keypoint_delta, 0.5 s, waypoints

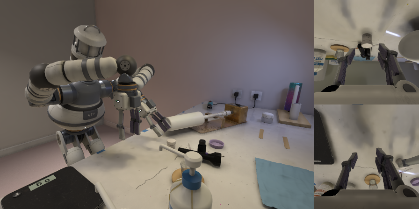R -100 219 490, 0 100 0, 59 0 80, 50. L 25 255 596, 63 71 -32, 45 0 89, 63. Camera 337, 0 23 97, 100 -1 0

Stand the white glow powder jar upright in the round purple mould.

R500500500 L535540482
